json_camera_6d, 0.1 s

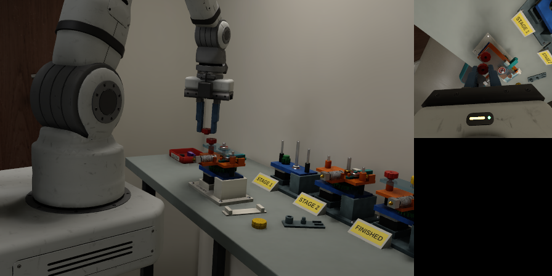R 0 -25 1089, -6 98 20, 96 11 -25, 24. Base. Camera 349, 5 -98 -20
{"arm": {"position": [0.000, -0.025, 1.089], "rotation": [0.269, -0.175, 0.947, 0.961, 0.111, -0.253], "gripper": 0.024}, "base": [0.000, 0.000, 0.000]}

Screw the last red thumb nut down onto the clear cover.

{"arm": {"position": [0.011, -0.022, 1.077], "rotation": [-0.171, -0.201, 0.965, 0.984, 0.024, 0.179], "gripper": 0.000}, "base": [0.000, 0.000, 0.000]}
